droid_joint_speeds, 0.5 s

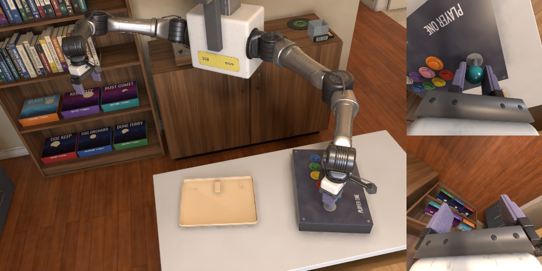R joints 115 56 -102 93 105 -97 122, 533 -360 1089, 1 2 -100, 100 7 2, 94. L joints 90 63 -94 52 -87 87 67, 549 647 925, 0 0 -100, 98 -21 0, 33. Torso joints 337. Base. Camera 1331 727 1860, -62 -43 -66, -49 86 -10

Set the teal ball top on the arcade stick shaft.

[0.00, 0.00, 0.00, 0.00, 0.00, 0.00, 0.00, 0.00, -0.04, -0.01, 0.08, -0.01, -0.04, 0.02, -2.19, 0.75, 0.000, 0.000, 0.000, 0.000]
